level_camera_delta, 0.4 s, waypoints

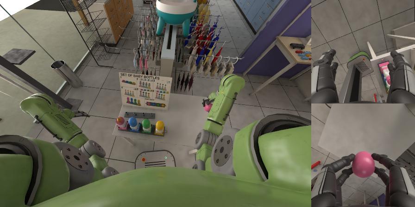R 372 636 335, 1 100 0, -48 0 88, 36, tips 18 -25 146, 18 27 146, -18 28 146, -18 -27 146. L -495 633 216, 0 100 0, 49 0 87, 126, tips 18 74 147, 18 -74 147, -18 -74 147, -18 74 147. Base. Camera 849, 0 87 50, 100 0 0

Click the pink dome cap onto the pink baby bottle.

R358478508499496501485t500514495i500477493m500477492r500522493 L500500500500500500500 B500500500
